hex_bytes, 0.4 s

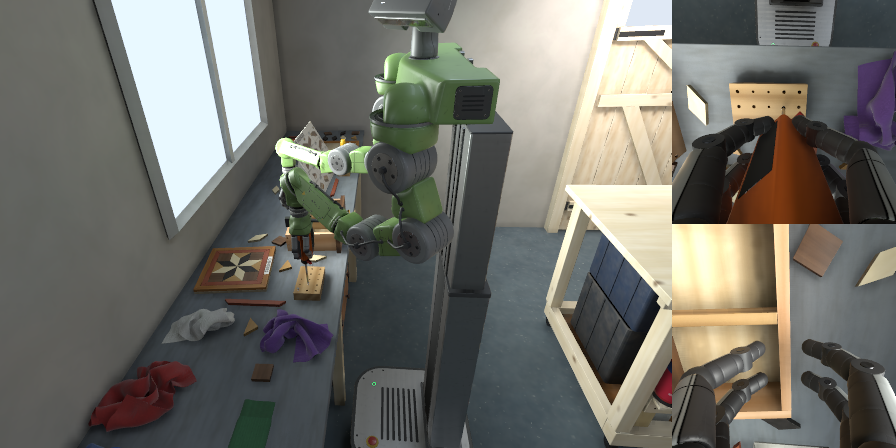R -216 796 1513, 2 100 -1, -100 2 8, 35, tips 18 -26 146, 18 26 147, -18 26 147, -18 -25 146. L -137 743 1067, 2 100 0, -11 0 -99, 15, tips 21 14 144, 18 -17 145, -18 -19 145, -18 18 145. Base. Camera 1729, -2 51 86, 100 5 0

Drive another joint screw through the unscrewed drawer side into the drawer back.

7F8819A6D8147EC7E4B808008008008008008008008008008008008008058017B6800800800FE5800800800800800800800800800800800800800800800
